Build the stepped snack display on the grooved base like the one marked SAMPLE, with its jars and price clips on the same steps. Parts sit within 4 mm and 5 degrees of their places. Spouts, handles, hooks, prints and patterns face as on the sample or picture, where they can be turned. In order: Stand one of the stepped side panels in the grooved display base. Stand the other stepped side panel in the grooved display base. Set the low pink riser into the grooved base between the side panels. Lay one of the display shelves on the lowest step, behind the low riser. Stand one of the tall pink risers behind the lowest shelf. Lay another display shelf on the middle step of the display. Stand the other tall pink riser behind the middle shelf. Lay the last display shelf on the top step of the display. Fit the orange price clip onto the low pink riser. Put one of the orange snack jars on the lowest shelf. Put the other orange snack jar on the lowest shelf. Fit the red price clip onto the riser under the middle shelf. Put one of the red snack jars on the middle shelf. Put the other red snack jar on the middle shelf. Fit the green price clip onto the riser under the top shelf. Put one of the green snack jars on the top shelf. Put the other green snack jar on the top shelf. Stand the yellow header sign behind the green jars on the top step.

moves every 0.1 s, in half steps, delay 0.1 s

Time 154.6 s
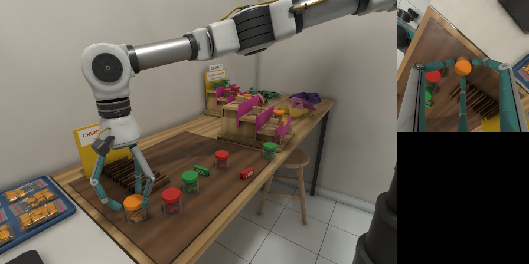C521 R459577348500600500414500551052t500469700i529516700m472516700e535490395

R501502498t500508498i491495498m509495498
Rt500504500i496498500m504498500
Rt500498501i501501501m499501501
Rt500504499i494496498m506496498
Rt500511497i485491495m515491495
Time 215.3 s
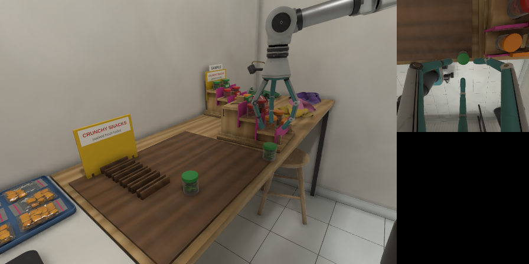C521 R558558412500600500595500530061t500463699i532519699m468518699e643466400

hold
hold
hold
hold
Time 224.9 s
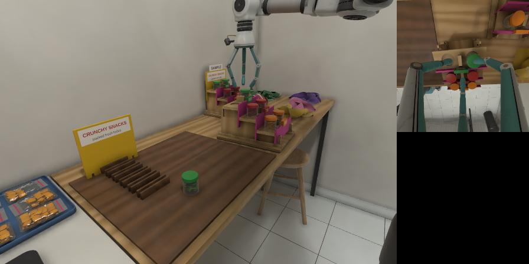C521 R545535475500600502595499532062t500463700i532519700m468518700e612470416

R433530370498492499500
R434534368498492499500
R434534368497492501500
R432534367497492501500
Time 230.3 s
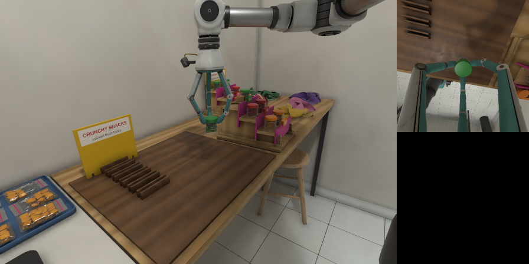C521 R509549409499600500585501553039t500475698i523514699m478513699e597479419

R563456624
R563458624e545472492
R561456623
R561456623t500513496m521490493
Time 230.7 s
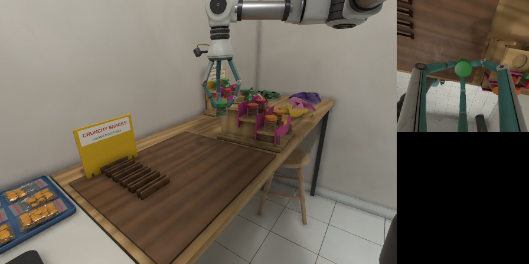C521 R519542430500600500584500554039t500475698i523513699m478513699e606475417

R561456623
R563458624
R562472622
R558488616
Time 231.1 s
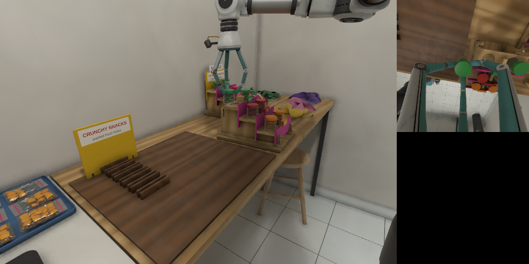C521 R528536450500600499584501554039t500475698i523513699m478514699e610472416

R545514586
R528532554t500513497i478489493m520488493
R514532524
hold
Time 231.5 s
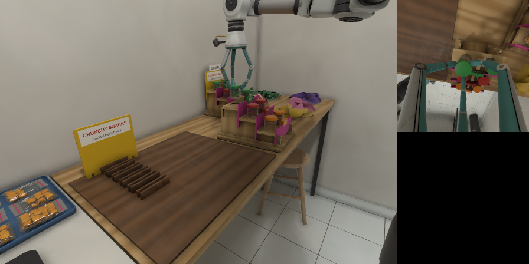C521 R536536466500600499584501554039t500475698i523513699m478514699e610472416

hold
hold
hold
R500500496
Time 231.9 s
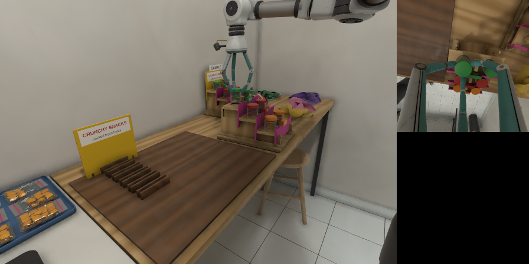C521 R537539468500600500584500554039t500475698i523514699m478513699e610472416

R500502496503500499500
R500506496
R500508496
R502510496i479488493m521490493
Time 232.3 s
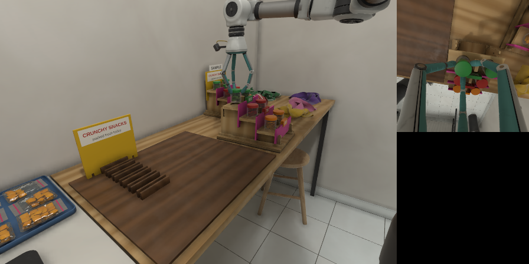C521 R537540468500600501584499554039t500475698i523514699m478513699e610473416

R502510496502502501500
R502510496
R500510496
R500510496
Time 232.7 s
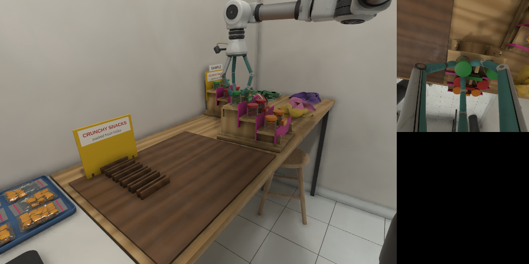C521 R537542468500600502585499553039t500475698i523514699m478513699e611473416

R500510496
R500508496
hold
hold
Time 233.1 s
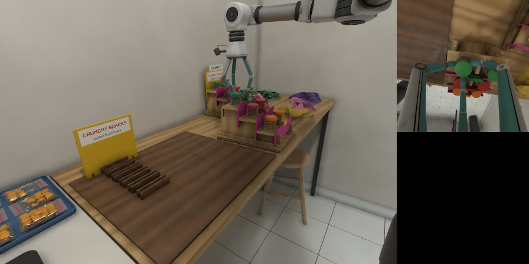C521 R537544468500600502585499553039t500475698i523514699m478513699e611474416

Rt500510498i484491495m516492495
Rt500503500i494497499m505497499
R501500498t500499500i501500500m499500500
Rt500499500i501501500m499501500
Rt500498500i501501500m499501500
Rt500498500i502501500m498501500
Rt500495500i504502500m495503500
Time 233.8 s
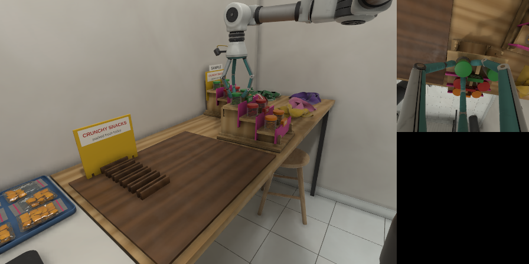C521 R537544468500600502585499553044t500472698i525515699m476514699e611474416

hold
Rt500496500
Rt500498501
Ri501500500m499500500
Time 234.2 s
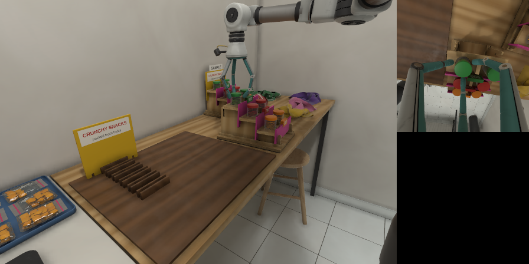C521 R537544468500600502585499553055t500466699i529517699m471517699e611474416

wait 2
R500472496
R495450491t500503500i498499500m502499500
R473428482500508500500t500508500i493496500m506496500
R447426468500516500500t500512500i490495500m509494500
R412442452500526500500t500501500i499500500m500500501
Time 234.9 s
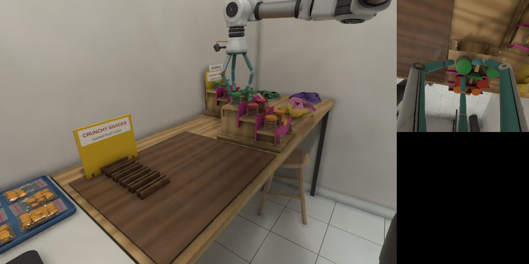C521 R536539467500600502585499552049t500470699i527515699m473516699e610472416

R388466442500534500500t500505499i494496499m506496499e425496517
R376486434500540500500t500503500i499499500m502499500e411500518
R372496432500542500500i497498500m504498500
R371502430500542500500t500502500i497498500m504498500
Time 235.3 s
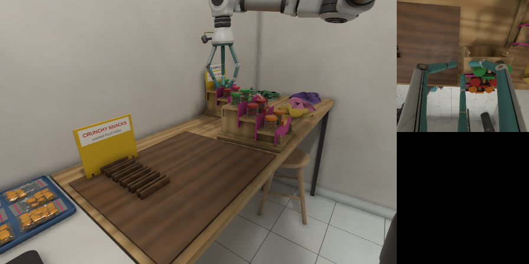C521 R520532459500600502593499538033t500478699i520511699m480512699e600471419

R369504431499540502500t500509498i488493497m512493497
R369504431499540502500t500502500i499500500m501499500
R369504431501542503500t500497501i503502501m497502501
R369504431501542503500
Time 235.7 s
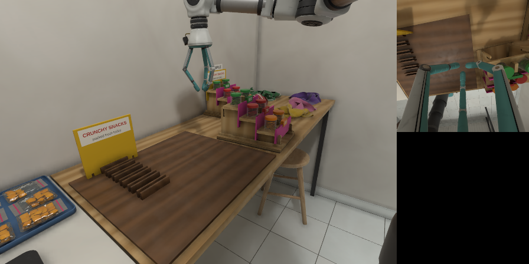C521 R500533449500600501599499516017t500484698i513507697m487507698e583473420

R371504432501542503500
R371504432499542502500
R371504430500542500500
R370504429500542500500
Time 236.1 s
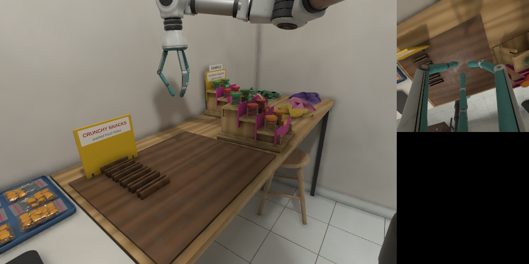C521 R479534438500600501600500492029t500479700i518510699m482511699e565474418

R370504429500540500500
R371504432501540503500
R371504432501540503500
R371504432501542503500
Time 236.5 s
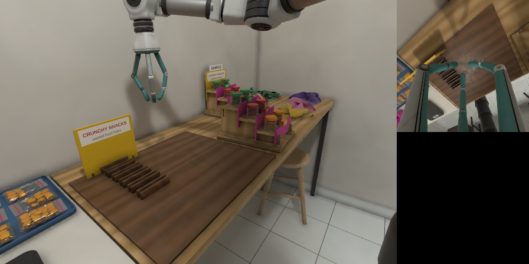C521 R457535427500600500595500470029t500479700i518510699m482511699e545474412

R371504432499542502500
R371508430499542502500
R378512435502538501500
R404522446502530501500
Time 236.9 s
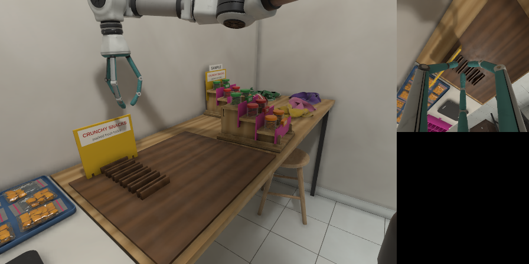C521 R436536417500600500586500448029t500479700i518510699m482511699e524472400

R434530462502522501500
R466526478
hold
hold
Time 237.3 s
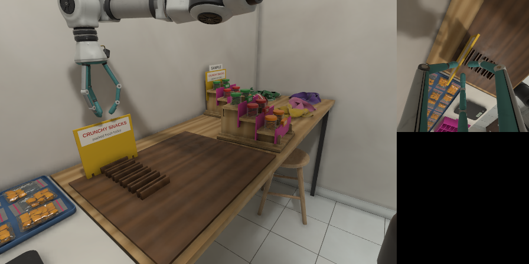C521 R423541410500600500577500436029t500479700i518510699m482511699e510470387

hold
hold
hold
R502512496
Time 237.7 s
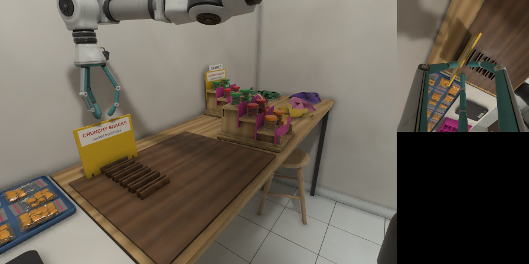C521 R422541410500600500577500436029t500479700i518510699m482511699e510471386

R503526497
R503538497502500501500
R503538497t500503500i499499500m502499500
R503536497t500505500i497498500m504498500
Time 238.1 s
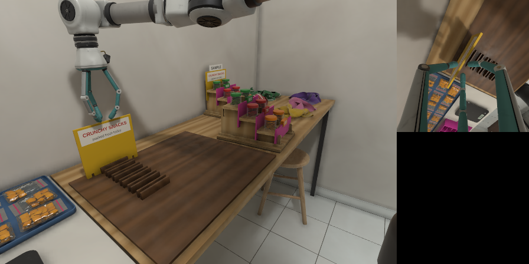C521 R423545410500600500577500436029t500479700i518510699m482511699e510473386

R502532496t500505500
Rt500505500i497498500m504498500
Ri497498500m504498500
R502500496i497498500
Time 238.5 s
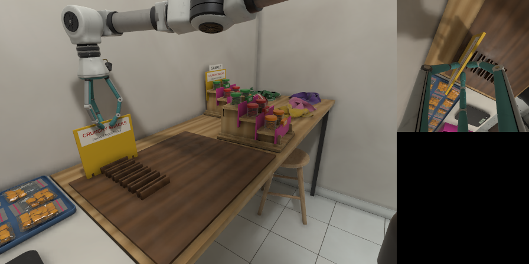C521 R423551410499600501577501436020t500485700i515508699m486508699e510475386

Rt500502499
Rt500508497i492496497m508495497
Rt500505500i497499500m503498500
Rt500498501i498499501m498501501
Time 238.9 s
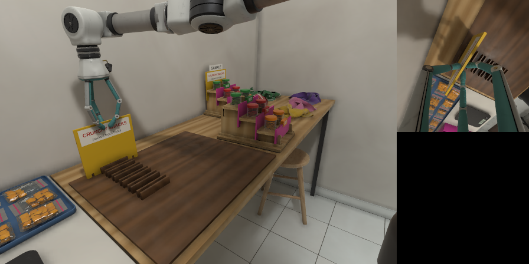C521 R423551410499600501577501436010t500489698i511506698m490506699e510476386

Rt500497501
Ri497497501
Ri496497500m499500500
Ri496497500
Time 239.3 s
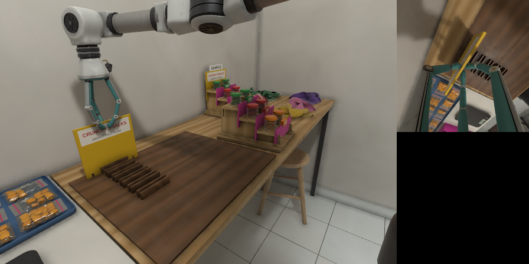C521 R423551410499600501577501436011t500487700i508505700m489507699e510476386

Ri499499500
Rt500507497i493496496m508495497
Rt500514495i486491493m515491494
Rt500517493i481488490m519489491
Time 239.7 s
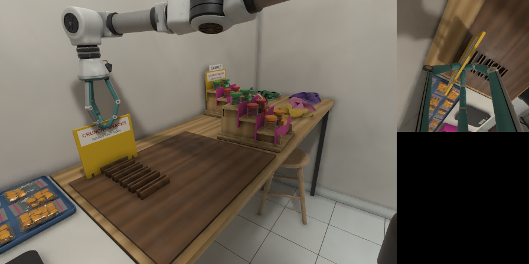C521 R423551410499600501577501436004t500488699i504504699m493504698e510476386

Ri483487491
Rt500515495
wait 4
R504496495i484486492
hold
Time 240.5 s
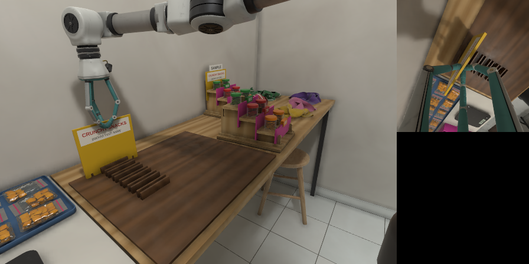C521 R423551410499600501577501436001t500490698i503504698m494504697e510476386

hold
hold
hold
R502474496
R505450498i485485491
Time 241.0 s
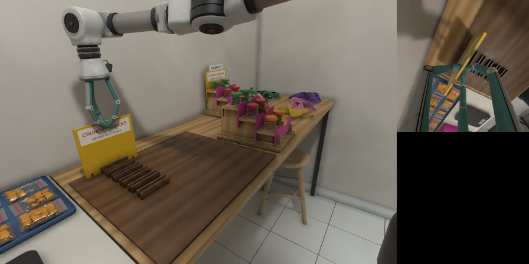C521 R423551410499600501577501436001t500490698i503503699m494504697e510476387

R520424509
R542416523
R573426543
R596440560
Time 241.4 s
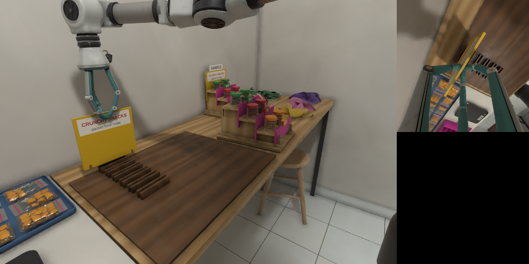C521 R425542411499600501577501436001t500490699i503503698m495504697e513472390

R612452569i482488491m515491493
R619460572498498499500
R619462572
R619464572
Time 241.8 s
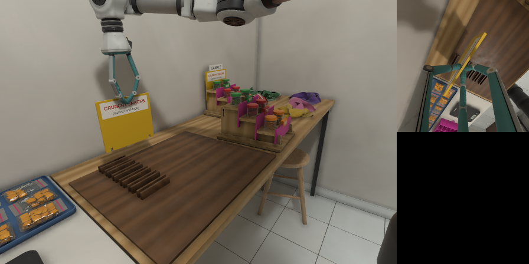C521 R441534422499600501577502436001t500490698i502503698m494504697e529471404

R617462572
R617462572501498498500
R617462572
R619464572
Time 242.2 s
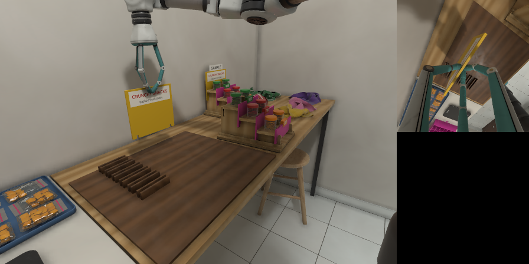C521 R460528435499600501578501437001t500490698i502503698m494504697e547470413

R619464572498498499500
R619464572
R616462573500498500500
R616462573501498498500
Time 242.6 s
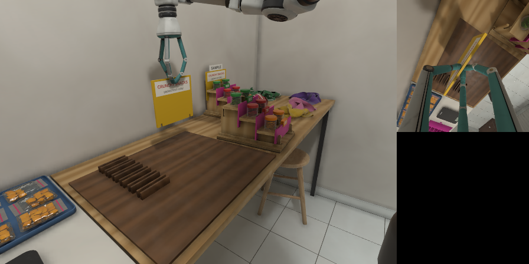C521 R479523447499600500578501438001t500490698i502503698m494504697e563468418

R616462573501498498500
R617462572
R619464572
R619462572501498498500
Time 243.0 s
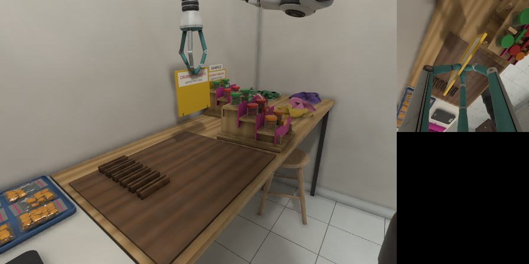C521 R497518460499600500579501439001t500490698i502503698m494504697e576465420

R618462574
R617462572
R617466572500498500500i483487491
R612472569
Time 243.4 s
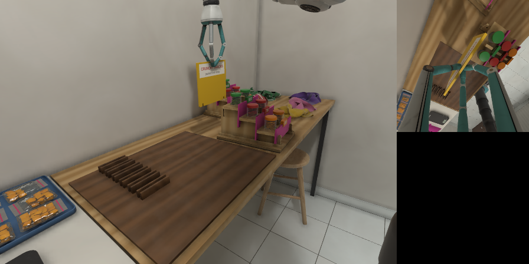C521 R516512472500600500579500439001t500490698i502503698m494504697e586463420

R593490557
R566508538
R535512520
R516508507
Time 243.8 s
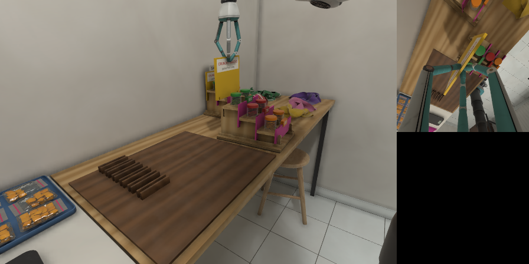C521 R532510482499600500580501440001t500490698i502503698m494504697e593461420

hold
hold
hold
hold
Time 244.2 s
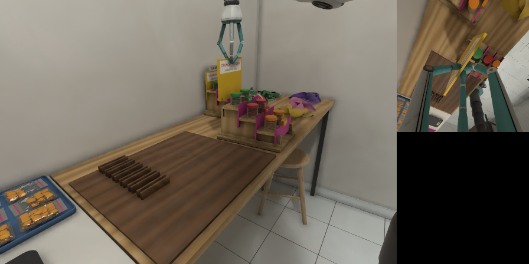C521 R534512484500600500580500440001t500490698i502503698m494504697e594462420

hold
R498496495
hold
hold
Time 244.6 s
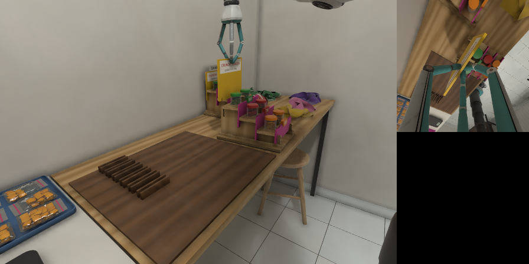C521 R534512484500600500580500440001t500490698i502503698m494504697e594462420

R501498494502498501500i484486490
R503502493
R505506489502496501500
R507508490502496501500
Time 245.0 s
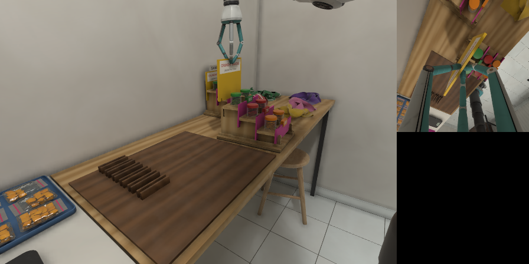C521 R534512484500600501580501440001t500490699i502503698m494503697e594462420

R507510490502494501500
R506510492
R506510492502496501500
R503510493
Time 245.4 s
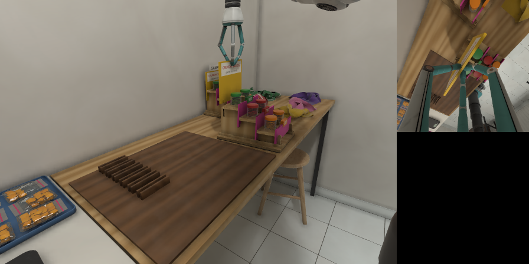C521 R535514483499600502582502442001t500490699i502503698m494503697e597463419

R502510495
R502510495
R502512495
R503512493
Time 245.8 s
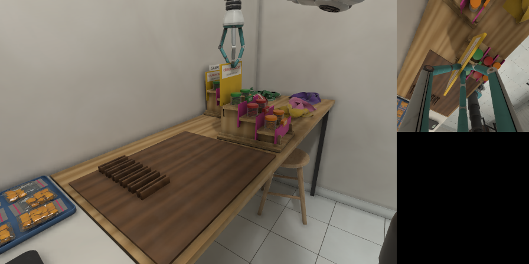C521 R535516483499600502582502443001t500490699i502503698m494503697e598464419

R503510493
R503510493
R502510495
R502512495
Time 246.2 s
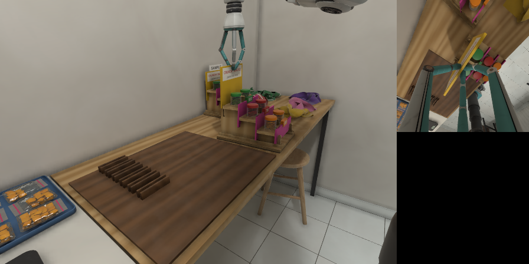C521 R536519482499600502582502443001t500490699i502503698m494503697e600465419

R502512495
R502512496
R500510496
R500510496
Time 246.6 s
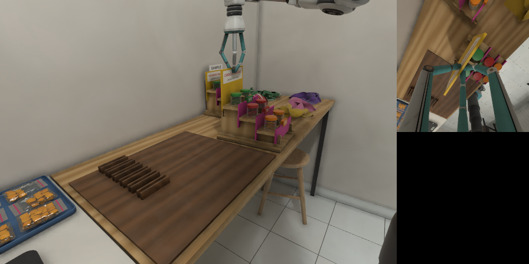C521 R536521482499600502582502443001t500490699i502503698m494503697e600466419

R500510496t500515494i485486491
R500512496
R500512496
R500512496
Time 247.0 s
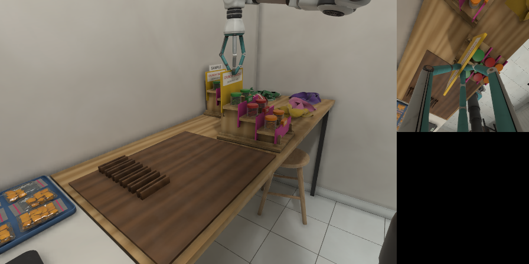C521 R536524482499600502582502443001t500490698i502503698m494503697e601467419

R500510496
R500510496502500501500
R502510496
R502512496
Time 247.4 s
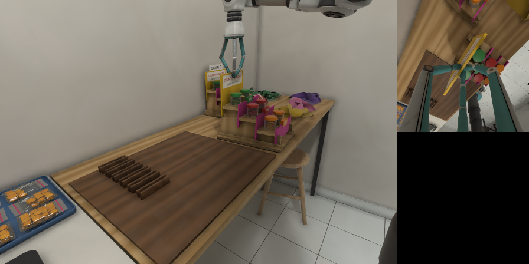C521 R536526482499600502582502443001t500490698i502503698m494503697e601468419

R502512496
R500512496
R500510496
R500510496
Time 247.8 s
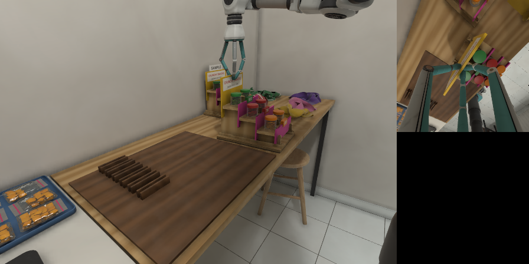C521 R536529482499600503582503443001t500490698i502503698m494503697e602469419

R502510496
R502510496
R502508496
R500504496
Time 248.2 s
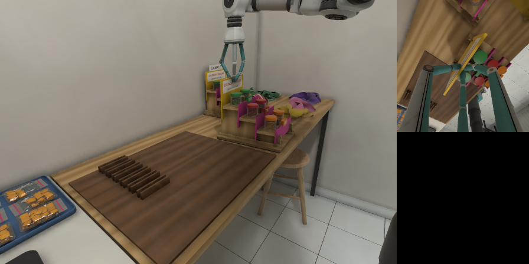C521 R536531482499600503582503443001t500490698i502503698m494503697e602469419

hold
hold
Rt500508497i492492496m508495497
Rt500500501i500500501m500500501
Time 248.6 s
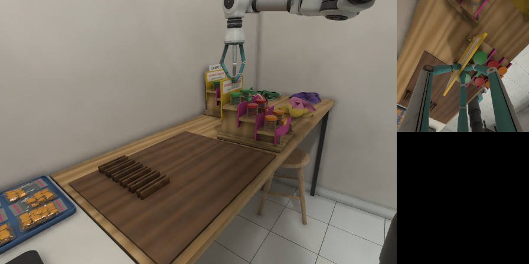C521 R536531482499600503582503443002t500489698i503503698m494503697e602470419

Rt500499500i501500500m499500500
Rt500499500i501501500m499501500
Rt500499499i501501499m498501499
Rt500498499i502501499
Rt500493500i510505500m495503501
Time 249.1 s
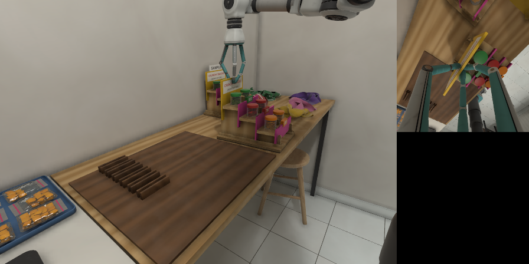C521 R536532482499600503582503443006t500487699i505505699m492505698e602470419

Rt500494501i510504501m494503502
Rt500498501i508503501m494503502
hold
hold
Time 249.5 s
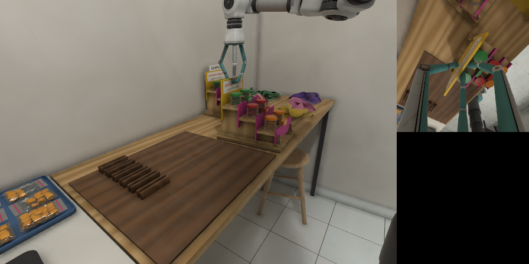C521 R536532482499600503582503443022t500481699i514509699m486508699e602470419

hold
hold
R501476498
R502454496t500496500i503501500m497502500
